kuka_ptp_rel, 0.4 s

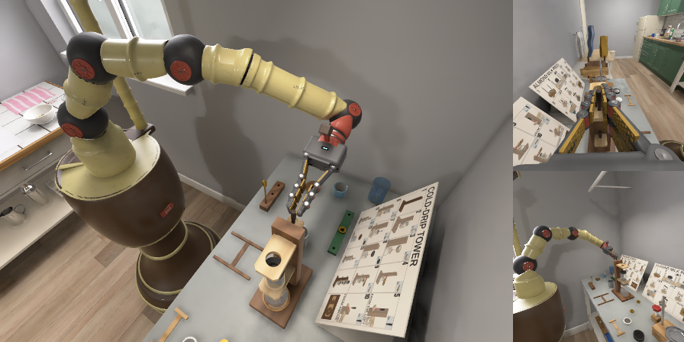R joints -24 39 44 35 -62 105 -54, 708 42 346, -6 -96 -27, -100 6 0, 10. Torso joints 253. Base. Camera 827 -278 838, -39 56 -74, 87 49 -8

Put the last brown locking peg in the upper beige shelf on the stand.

PTP_REL {A1 0.21, A2 0.20, A3 0.28, A4 0.16, A5 0.02, A6 -0.46, A7 0.50}
GRIP(0.0)
